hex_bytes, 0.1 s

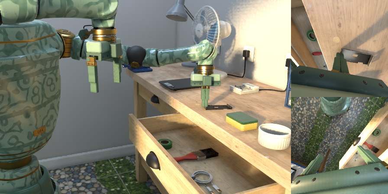R -113 202 795, 0 100 0, 42 0 91, 110. L 236 371 1099, -1 98 -18, 100 1 -1, 0. Camera 548, 0 30 96, 100 1 0

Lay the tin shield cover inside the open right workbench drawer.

8008008008008008000007F88087E5800800800FEF
